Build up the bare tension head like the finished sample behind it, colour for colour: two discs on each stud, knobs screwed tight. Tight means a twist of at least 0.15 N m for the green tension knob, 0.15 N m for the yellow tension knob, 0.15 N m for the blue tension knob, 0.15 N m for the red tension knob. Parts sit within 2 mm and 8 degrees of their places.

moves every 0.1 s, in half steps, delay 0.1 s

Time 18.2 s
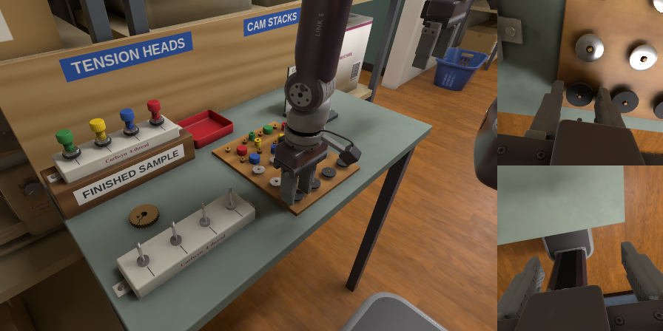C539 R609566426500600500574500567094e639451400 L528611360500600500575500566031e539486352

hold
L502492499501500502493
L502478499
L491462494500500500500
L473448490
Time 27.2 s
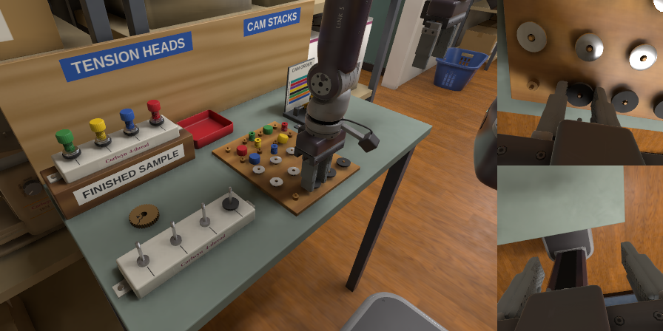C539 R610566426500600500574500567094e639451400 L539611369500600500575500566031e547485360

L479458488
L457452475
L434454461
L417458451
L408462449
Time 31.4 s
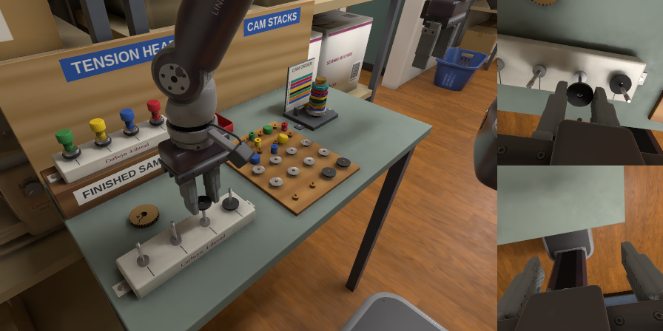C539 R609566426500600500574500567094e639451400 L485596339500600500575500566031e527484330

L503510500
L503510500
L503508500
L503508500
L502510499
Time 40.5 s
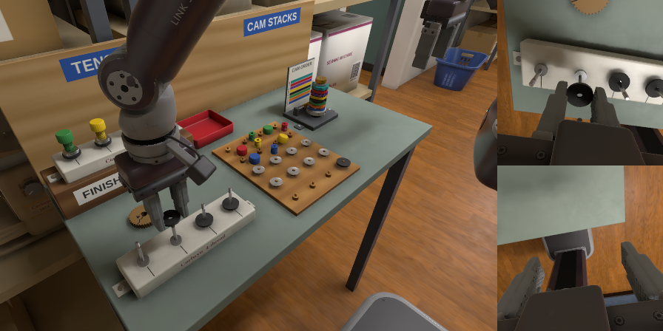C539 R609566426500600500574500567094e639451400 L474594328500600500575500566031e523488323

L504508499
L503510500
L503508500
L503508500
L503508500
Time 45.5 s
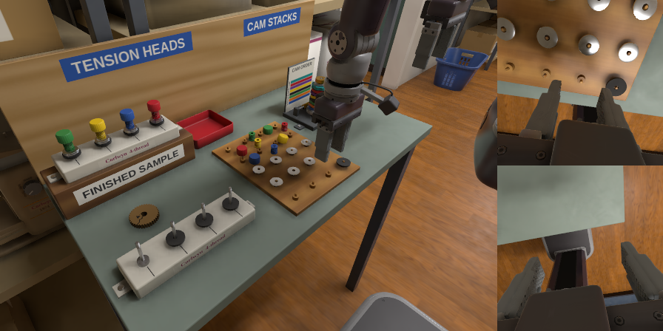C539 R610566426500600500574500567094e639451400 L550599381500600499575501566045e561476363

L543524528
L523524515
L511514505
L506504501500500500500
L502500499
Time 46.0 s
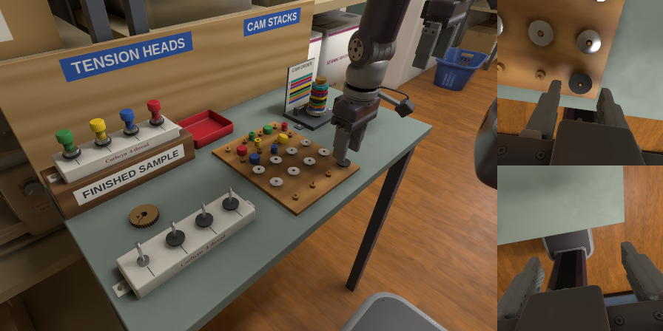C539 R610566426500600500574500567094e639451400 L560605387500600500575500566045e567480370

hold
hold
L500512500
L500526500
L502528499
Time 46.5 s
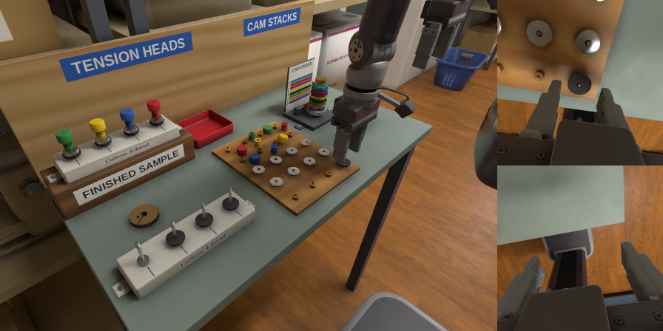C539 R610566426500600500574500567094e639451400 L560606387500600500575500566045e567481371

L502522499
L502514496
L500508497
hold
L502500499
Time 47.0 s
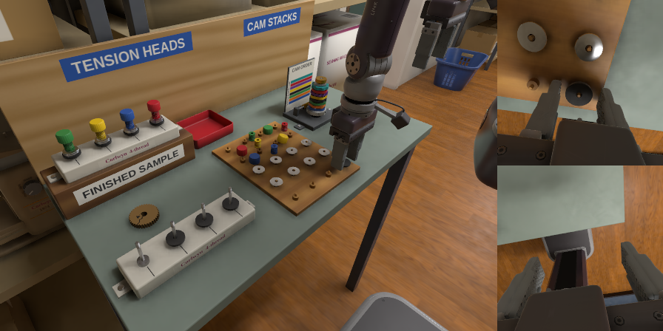C539 R610566426500600500574500567094e639451400 L560611387500600500575500566045e566486373

L502500499500500500483
hold
hold
hold
L502496499500500500493
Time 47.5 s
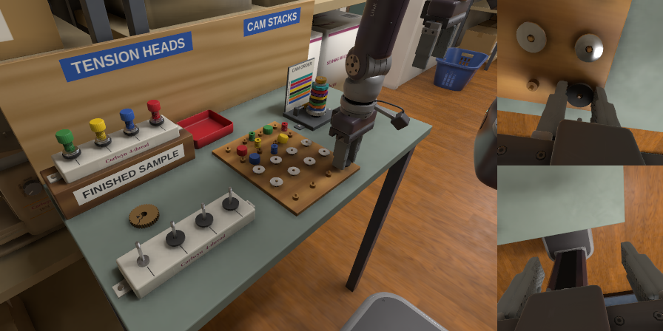C539 R610566426500600500574500567094e639451400 L560612387500600499575500566031e566486374

L500484497
L496470495
L478460484
L458458469
L435466451
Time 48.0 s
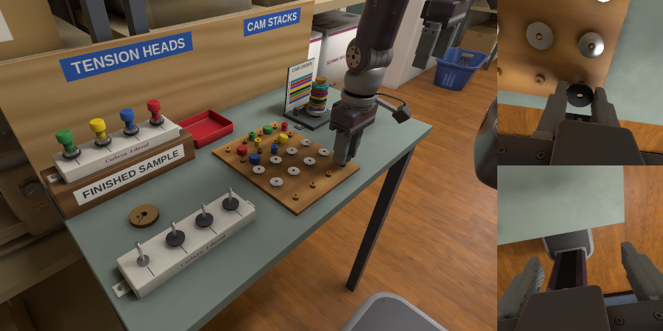C539 R610566426500600500574500567094e639451400 L558607386500600500575500566031e565482370

L420474442
L413478435
L413478435
L413478435
L413476435
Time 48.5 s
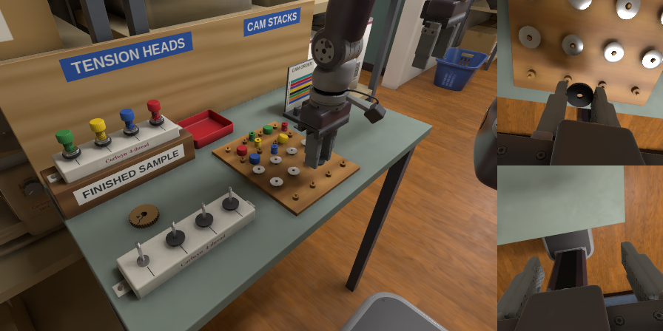C539 R609566426500600500574500567094e639451400 L538600372501600500575499566031e552476357

L411476436
L411478436
L411480436
L410484435
L410488435
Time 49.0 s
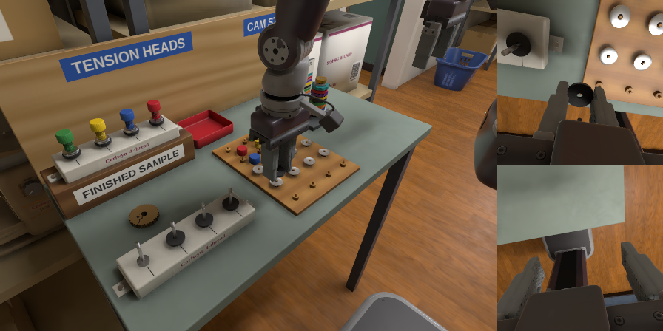C539 R609566426500600500574500567094e639451400 L515594356501600500575500566029e542474342

L410492435
L411496436
L411498436501500502500
L410498435
L412498433
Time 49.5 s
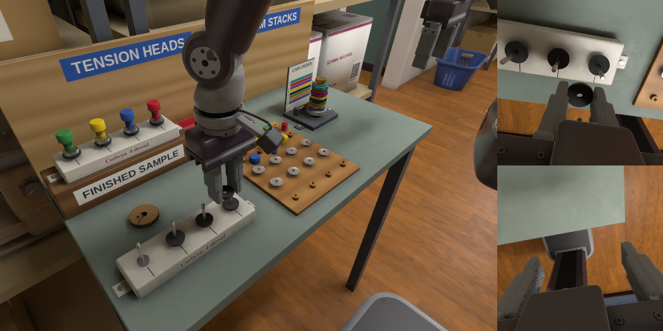C539 R609566426500600500574500567094e639451400 L492592339501600500575499566029e531479330

L410498435
L412498438
L423500445
L439504453
L456506467
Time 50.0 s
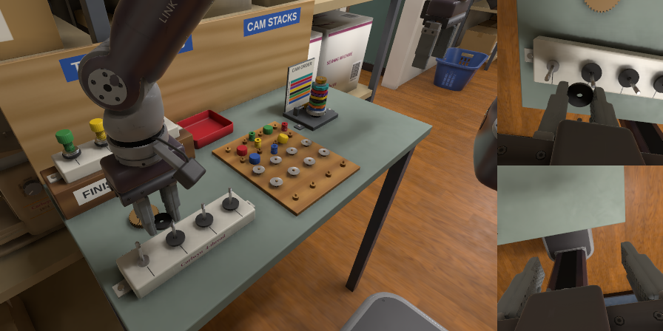C539 R609566425500600500574500567094e639451400 L470592323501600501575499566029e522489320

L473508480
L487506489
hold
hold
hold
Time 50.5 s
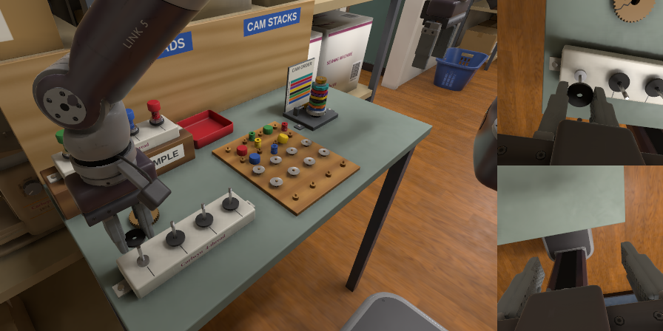C539 R609566426500600500574500567094e639451400 L463594318500600500575500566029e518495317

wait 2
L504498499
L504500499
L504504499
L503508500
L503508500
L503508500
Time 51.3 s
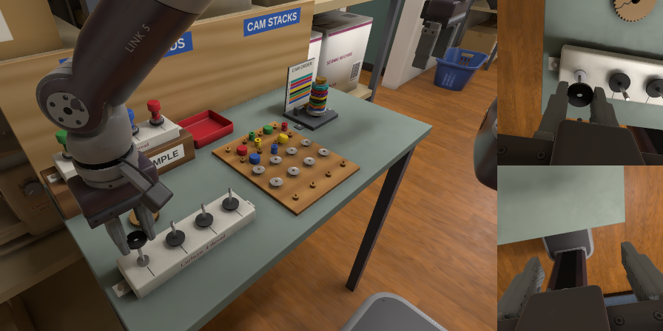C539 R609566426500600500574500567094e639451400 L463595318500600500575500566029e518496317

L503508500
L503508500
L502508499
L502508499
L503508500
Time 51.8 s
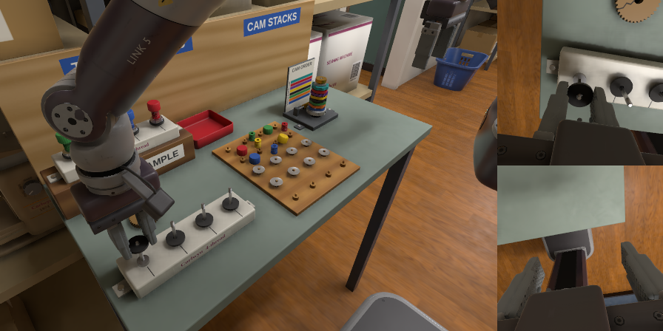C539 R609566426500600500574500567094e639451400 L463598318500600500575500566029e517498317

L503508500
L504508499
L504508499
L503508500
L502508499
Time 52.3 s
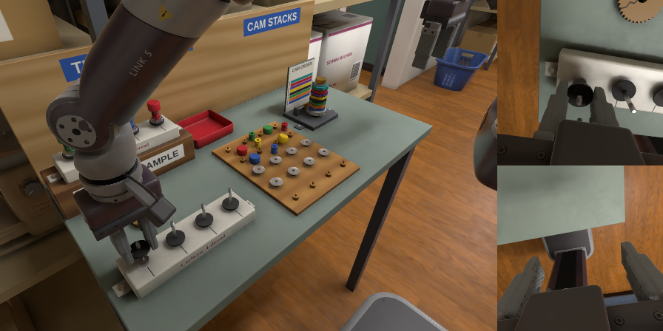C539 R609566426500600500574500567094e639451400 L463601318500600500575500566029e517500317

L502508499
L503508500
L503510500
L503510500
L503508500
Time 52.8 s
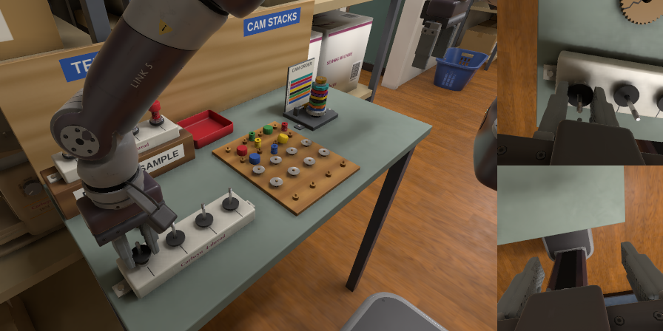C539 R609566426500600500574500567094e639451400 L463604318500600500575500566029e516502317

L503506500
L503508500
L504508499
hold
hold
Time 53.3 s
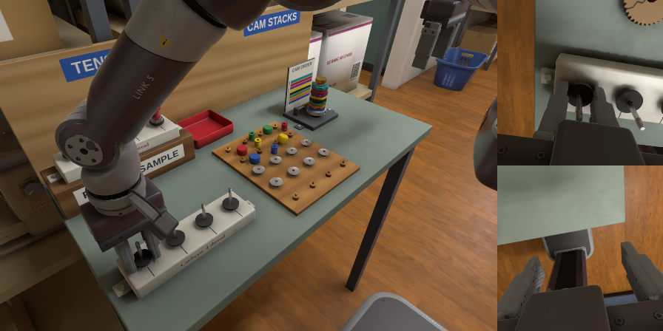C539 R609566426500600500574500567094e639451400 L463607318500600500575500566029e516504317

hold
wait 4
L503500500500500500513
hold
L503498500
hold
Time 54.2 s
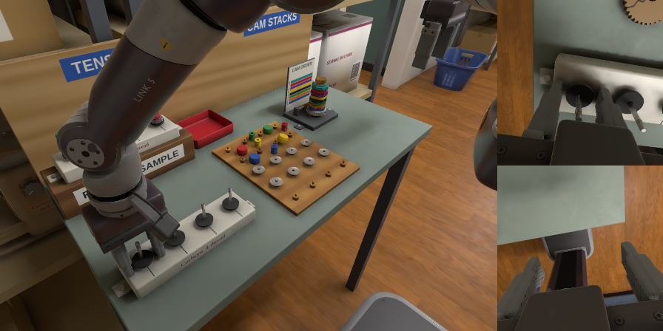C539 R609566425500600500574500567094e639451400 L463607318500600500575500566042e516505317

L503484500
L503464500
L507442502
L514428509500500500497
L533436528500500500497
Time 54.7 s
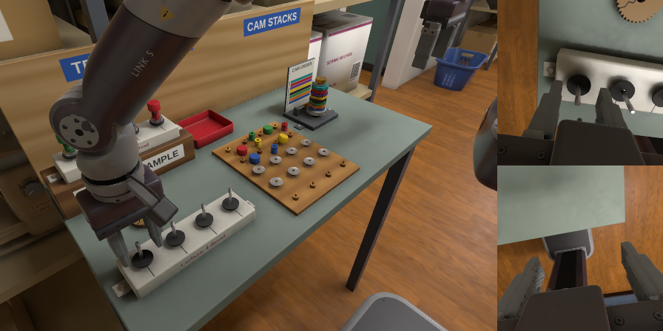C539 R609566425500600500574500567094e639451400 L464599319500600500575500566041e517499317

L558460552
L577484568
L583494573
L586498573
L586498573
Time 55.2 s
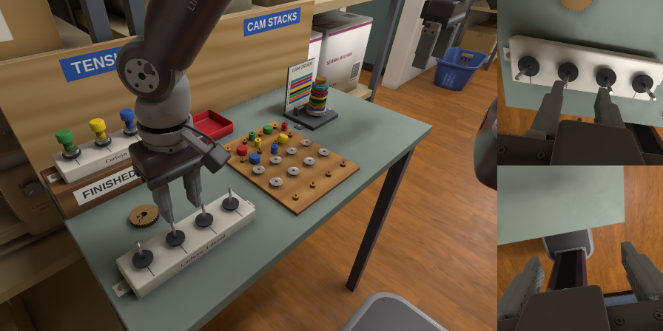C539 R609566426500600500574500567094e639451400 L479592334499600500575500566039e525485325

L584498575
L583498573
L583502573
L583506573
L583516573499500498500
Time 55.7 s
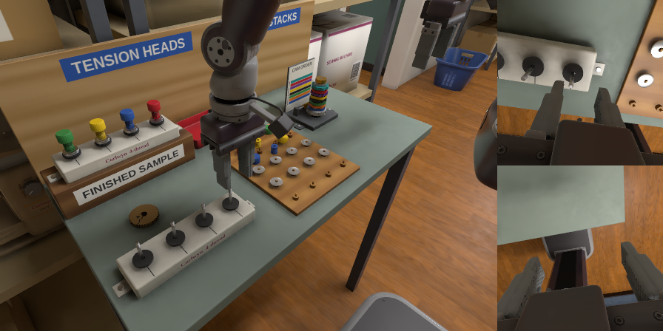C539 R609566426500600500574500567094e639451400 L500593353500600500575500566039e535477337

L581528570
L572536561
L558538552
L542538536
L525534521
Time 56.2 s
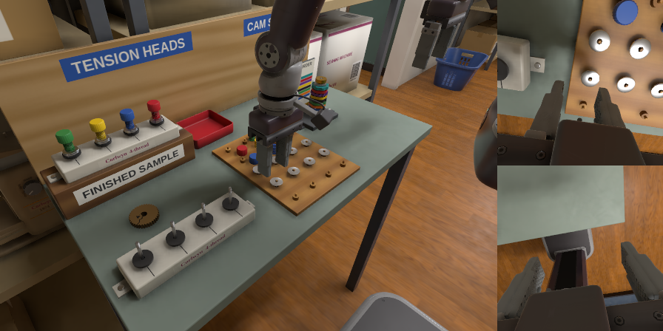C539 R610566426500600500574500567094e639451400 L518601369500600499575501566039e542480351

L513522508
L504510502
hold
L502498499
hold
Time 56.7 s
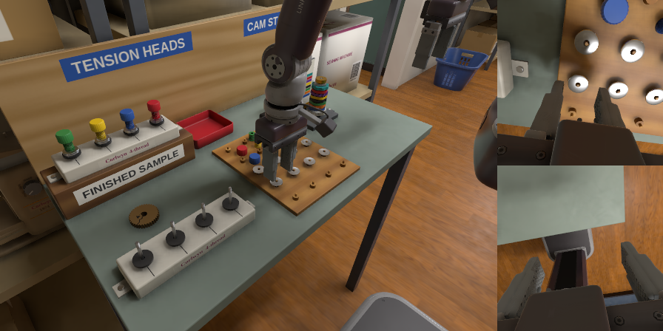C539 R609566426500600500574500567094e639451400 L520605370500600499575500566039e542484354

hold
hold
hold
L500498497
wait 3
L499512498
L498524497
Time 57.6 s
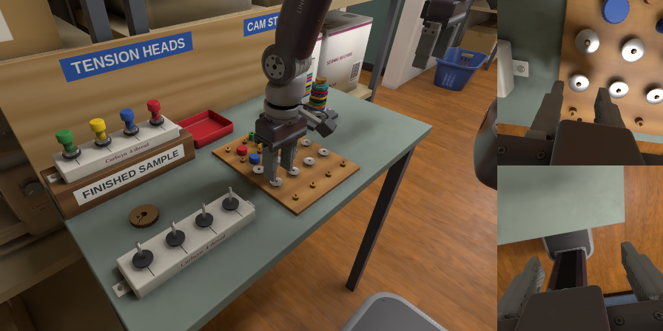C539 R609566426500600500574500567094e639451400 L520605370500600499575500566039e542484354

L500526497
L502520499
L502512499
L502506499
L502502499
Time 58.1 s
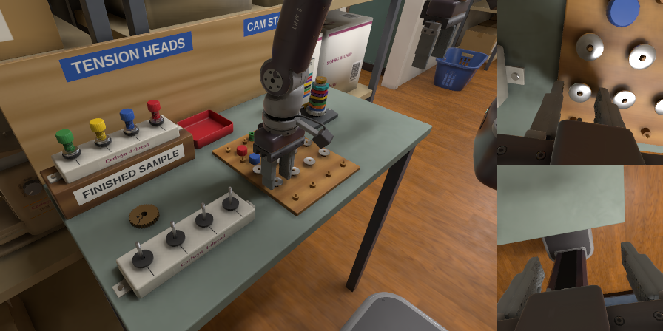C539 R609566426500600500574500567094e639451400 L519611370500600499575500566039e539488355

hold
hold
L502498499501500502485
hold
hold
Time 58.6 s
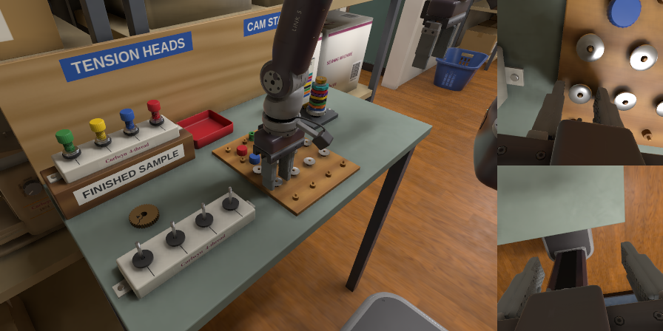C539 R609566426500600500574500567094e639451400 L519611370500600500575500566027e539489355

hold
L502496499500500500493
L500486500
L499472498
L489456488
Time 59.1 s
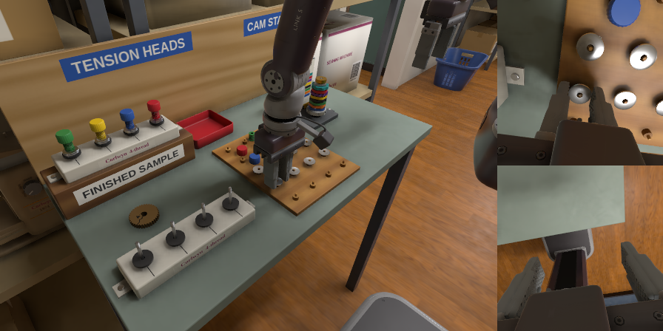C539 R609566426500600500574500567094e639451400 L519610370500600500575500566027e539488355

L477446475
L459444461
L448446449
L439452443
L435462441
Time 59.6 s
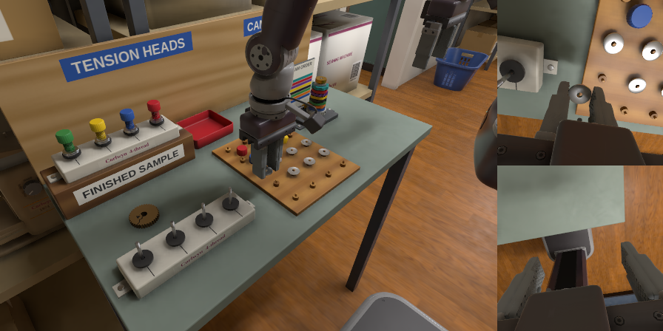C539 R610566426500600500574500567094e639451400 L511598363500600500575500566027e540479346

L441480444
L450494452
L465504466
L480508480
L493506490
